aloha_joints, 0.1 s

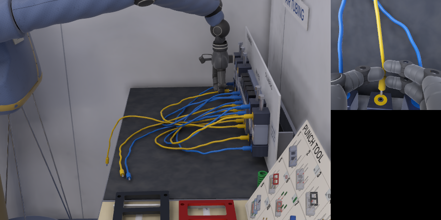R joints 103 -3 -120 65 -67 24 67, 898 147 53, 2 0 -100, -5 100 -1, 0, tips 0 -14 160, 15 5 161, -15 10 160. Torso joints 648. Base. Camera 774 -1792 821, -5 91 -40, 100 4 -3
[1.805, -0.059, -2.099, 1.136, -1.162, 0.411, 1.177, 0.00, 0.000, -0.014, 0.160, 0.015, 0.005, 0.161, -0.015, 0.010, 0.160, 0.648, 0.000, 0.000, 0.000]

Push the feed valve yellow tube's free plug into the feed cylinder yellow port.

[1.806, -0.059, -2.100, 1.134, -1.162, 0.414, 1.171, 0.00, 0.000, -0.010, 0.157, 0.015, 0.002, 0.159, -0.015, 0.007, 0.159, 0.648, 0.000, 0.000, 0.000]
